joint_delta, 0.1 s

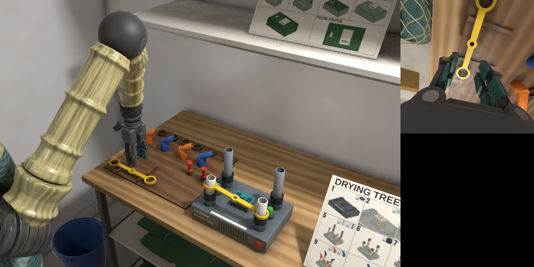R joints 141 8 28 115 -40 -39 -38, 644 -52 112, -1 -1 -100, 100 -3 -1, 46. Torso joints 592. Camera -209 -933 988, 70 47 -54, 56 -83 0

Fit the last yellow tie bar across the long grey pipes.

R470463508486500532525500
